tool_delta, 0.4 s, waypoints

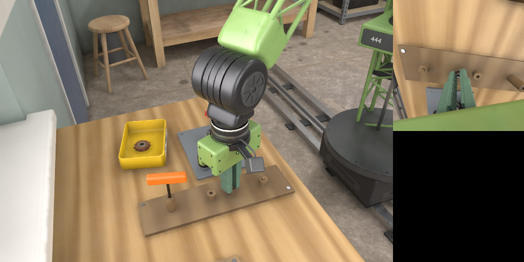R 33 499 464, 0 100 0, -77 0 -64, 9. Camera 517, -4 60 80, 100 7 0

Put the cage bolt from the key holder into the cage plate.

R500500491500500500491
